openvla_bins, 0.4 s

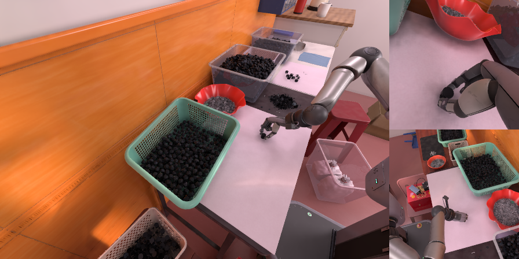R 296 22 731, -34 76 56, -40 -65 65, 8, tips 13 24 104, 13 52 105, 5 37 60, -8 34 54. Camera 556, 0 -70 -71

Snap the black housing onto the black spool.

128 128 128 128 128 128 14 128 128 128 128 128 128 128 128 128 128 128 128
